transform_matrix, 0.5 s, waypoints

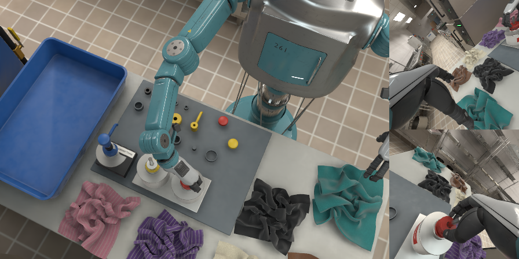R 620 -143 1067, 0 0 -100, 29 96 0, 33, tips 15 23 124, 24 71 125, 7 70 125. L 381 319 1244, 0 0 -100, -100 0 0, 96, tips 15 12 123, 21 -106 124, 4 -106 125. Base. Camera 868 -6 2198, -34 -16 -93, -43 90 0
right matrix: -0.958 0.287 -0.004 0.620 0.287 0.958 0.002 -0.143 0.004 0.001 -1.000 1.067; gripper: 0.033; thumb: 0.015 0.023 0.124; index: 0.024 0.071 0.125; middle: 0.007 0.070 0.125
left matrix: 0.001 -1.000 0.000 0.381 -1.000 -0.001 0.000 0.319 0.000 0.000 -1.000 1.244; gripper: 0.096; thumb: 0.015 0.012 0.123; index: 0.021 -0.106 0.124; middle: 0.004 -0.106 0.125
base: 0.000 0.000 0.000

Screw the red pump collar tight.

right matrix: -0.587 0.810 -0.003 0.620 0.810 0.587 -0.006 -0.145 -0.003 -0.006 -1.000 1.057; middle: 0.006 0.070 0.125
left matrix: 0.001 -1.000 0.000 0.381 -1.000 -0.001 0.000 0.318 0.000 0.000 -1.000 1.244
